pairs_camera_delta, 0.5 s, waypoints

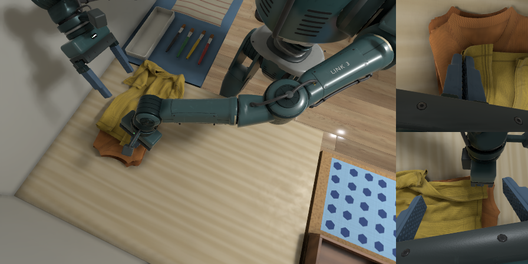R -205 -133 509, 39 68 62, -27 73 -63, 101. L -202 35 643, -42 41 81, -76 -65 -6, 3. Base. Camera 684, 1 -38 -93

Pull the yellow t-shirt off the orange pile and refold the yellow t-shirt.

R: position x=+0 y=+0 z=+0 | L: position x=+6 y=+14 z=-5 rotation rx=+7.5 ry=-6.1 rz=-1.2 grip=-3 | base forward=+0 left=+0 turn_left=+0.0
